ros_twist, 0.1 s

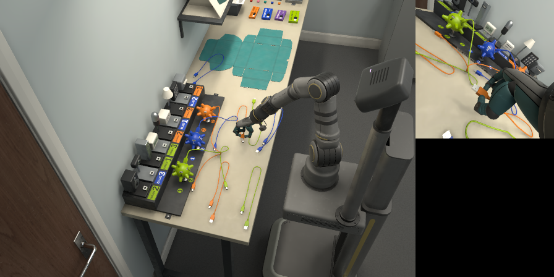R 409 -136 80, 0 17 -99, 100 -2 0, 6, tips 15 26 90, 15 50 92, 5 37 53. Base. Camera 137 1012 1491, 23 -60 -77, -96 -28 -7

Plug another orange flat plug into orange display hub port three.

twist: {linear: {x: 0.000, y: 0.016, z: 0.002}, angular: {x: 0.00, y: 0.00, z: 0.00}}
gripper: {position: 0.000}
thumb: {thumb_x: 0.000, thumb_y: 0.000, thumb_z: 0.000}
index: {index_x: 0.000, index_y: 0.000, index_z: 0.000}
middle: {middle_x: 0.000, middle_y: 0.000, middle_z: 0.000}
cmd_vel: {linear: {x: 0.000, y: -0.081}, angular: {z: 0.00}}
